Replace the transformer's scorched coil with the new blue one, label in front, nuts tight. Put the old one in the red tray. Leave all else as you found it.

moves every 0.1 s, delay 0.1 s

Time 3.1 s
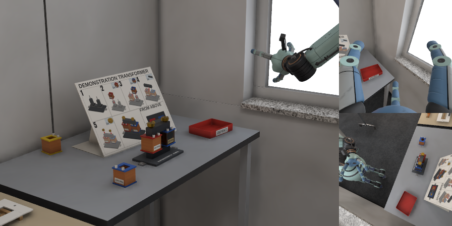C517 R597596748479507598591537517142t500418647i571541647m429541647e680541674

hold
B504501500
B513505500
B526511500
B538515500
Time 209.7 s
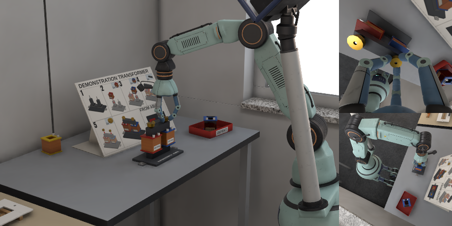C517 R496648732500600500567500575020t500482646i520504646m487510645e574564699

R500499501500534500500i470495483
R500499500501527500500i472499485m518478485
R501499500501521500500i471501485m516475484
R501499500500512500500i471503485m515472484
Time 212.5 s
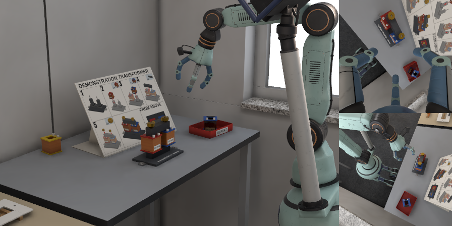C517 R520613723465592516507485599089t500448647i545526646m455526647e621551678

R500507500502495500500
R500504501
R500503500501499500500
hold
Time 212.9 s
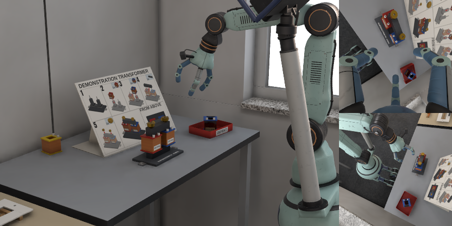C517 R520616724463591517499481598089t500448647i545526646m455526647e622551678

hold
hold
hold
hold
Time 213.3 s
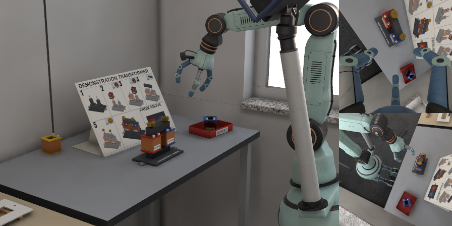C517 R520616723463591517499481598089t500448647i545526646m455526647e622551678

hold
hold
hold
hold
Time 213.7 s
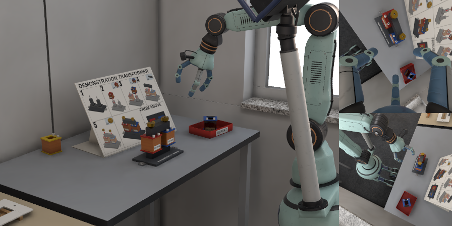C517 R520616723463591517499481598089t500448647i545526646m455526647e622551678

hold
hold
hold
hold
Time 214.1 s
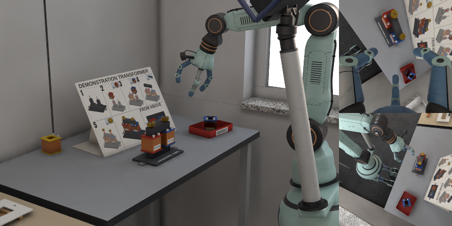C517 R520616723463591517499481598089t500448647i545526646m455526647e622551678

done
